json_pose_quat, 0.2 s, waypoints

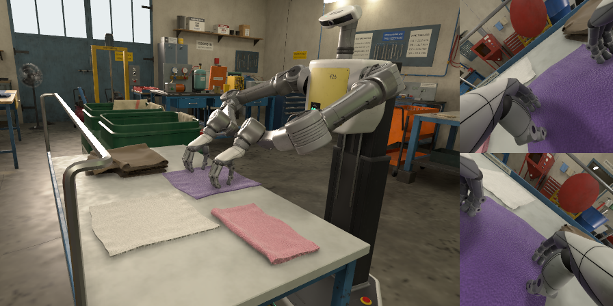R 593 -215 824, 2 0 -100, 98 17 2, 40, tips 14 23 134, 25 79 136, 6 79 135, -11 80 132. L 557 -20 824, 4 0 -100, -98 -17 -4, 41, tips 14 -22 134, 25 -79 135, 6 -80 136, -11 -79 132. Base. Camera 977 976 1236, -40 -88 -26, -92 40 4
{"right": {"position": [0.593, -0.215, 0.824], "rotation": [0.007, 0.643, 0.766, 0.009], "gripper": 0.040, "thumb": [0.014, 0.023, 0.134], "index": [0.025, 0.079, 0.136], "middle": [0.006, 0.079, 0.135], "ring": [-0.011, 0.080, 0.132]}, "left": {"position": [0.557, -0.020, 0.824], "rotation": [0.014, -0.765, 0.643, -0.015], "gripper": 0.041, "thumb": [0.014, -0.022, 0.134], "index": [0.025, -0.079, 0.135], "middle": [0.006, -0.080, 0.136], "ring": [-0.011, -0.079, 0.132]}, "base": [0.000, 0.000, 0.000]}

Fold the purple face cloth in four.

{"right": {"position": [0.593, -0.215, 0.820], "index": [0.025, 0.080, 0.136], "ring": [-0.011, 0.079, 0.131]}, "left": {"position": [0.557, -0.020, 0.822], "thumb": [0.014, -0.023, 0.134]}}
